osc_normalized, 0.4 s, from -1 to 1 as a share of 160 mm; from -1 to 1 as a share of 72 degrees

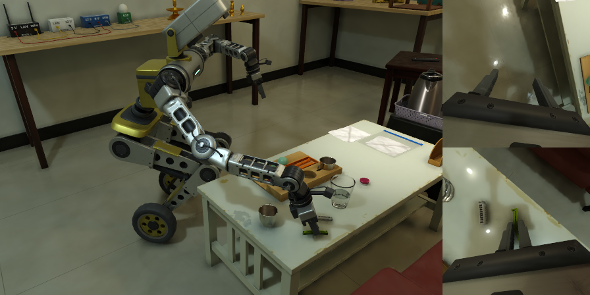R 598 -481 18, 40 6 -91, 15 -99 0, 10. L 356 329 173, 34 0 -94, 23 -97 8, 74. Base. Camera 491 -1382 780, -18 86 -47, 98 19 -3

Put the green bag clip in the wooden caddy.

[-0.088, 0.177, 0.246, 0.000, 0.003, 0.044, 0.86, 0.000, 0.000, 0.000, 0.000, 0.000, 0.000, -0.34, 0.000, 0.000, 0.000]
